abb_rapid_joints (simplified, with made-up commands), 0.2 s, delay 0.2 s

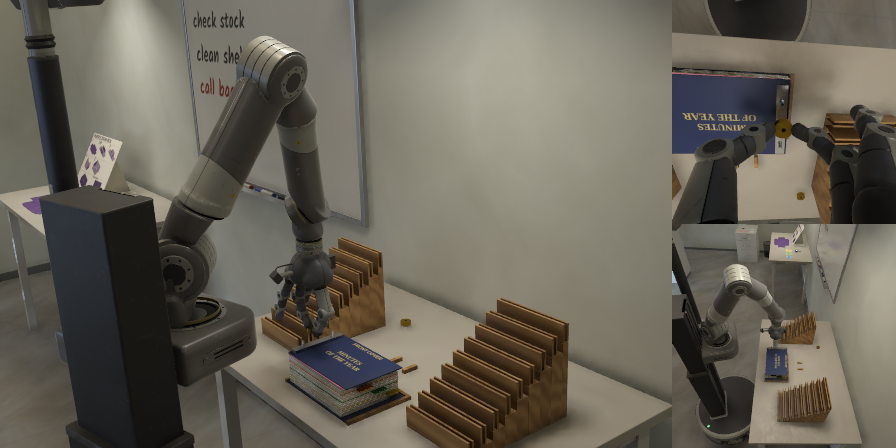R joints 49 27 54 138 -48 35 -48, 414 21 135, 1 5 -100, 25 97 6, 20, tips 0 -23 175, 30 95 176, 0 20 177, -30 101 174. Torso joints 806. Base. Camera -777 -1152 861, 71 64 -28, 66 -75 -6
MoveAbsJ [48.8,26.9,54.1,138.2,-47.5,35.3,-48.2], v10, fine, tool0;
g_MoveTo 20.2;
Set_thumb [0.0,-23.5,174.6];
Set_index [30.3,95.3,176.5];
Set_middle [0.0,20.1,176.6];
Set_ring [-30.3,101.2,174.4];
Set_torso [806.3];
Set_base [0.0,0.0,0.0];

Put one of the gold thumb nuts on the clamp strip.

MoveAbsJ [48.4,30.1,53.3,133.4,-49.5,38.7,-50.3], v100, fine, tool0;
g_MoveTo 5.3;
Set_thumb [0.0,-14.2,171.7];
Set_index [30.3,94.9,176.6];
Set_middle [0.0,5.8,171.3];
Set_ring [-30.3,107.5,170.0];
